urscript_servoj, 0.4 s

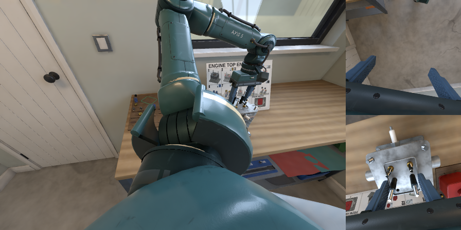R joints 151 49 48 104 -123 -73 -94, -139 -574 181, -1 0 -100, 93 38 0, 59. L joints 114 18 -99 80 -67 93 -119, 488 53 224, 0 0 -100, 0 100 0, 110. Torso joints 367. Base. Head -77 40. Camera 48 -83 455, 17 -75 -64, -98 -22 0
servoj([2.6279, 0.8512, 0.8374, 1.8214, -2.1486, -1.2667, -1.6477]) # right
rq_move(119) # right
servoj([1.9868, 0.3126, -1.7284, 1.3991, -1.1778, 1.6160, -2.0771]) # left
rq_move(0) # left
set_torso([0.367])
set_base([0.000, 0.000, 0.0000])
set_head([-1.3508, 0.6967])

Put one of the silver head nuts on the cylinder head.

servoj([2.6237, 0.8203, 0.7732, 1.7854, -2.1875, -1.3513, -1.6314]) # right
set_base([0.000, 0.000, -0.0003])
set_head([-1.3479, 0.6965])
